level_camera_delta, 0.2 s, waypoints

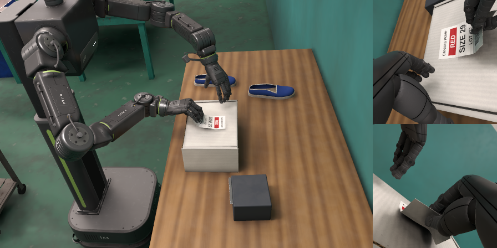R -30 751 940, 69 72 -10, 71 -70 -11, 0, tips 13 37 103, 18 43 106, 4 45 105, -10 37 100, -23 40 92. L 29 732 1047, -9 99 13, -55 -16 82, 81, tips 13 11 103, 17 -89 104, 4 -90 105, -11 -90 102, -24 -88 86. Base. Camera 895, -7 64 77, 99 10 0

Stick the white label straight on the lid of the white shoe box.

R500500501500500501500t507531481i497475485m500488493l500500500 L500500500t499500500i500500500m500500500r500500500l500499499 B500500500
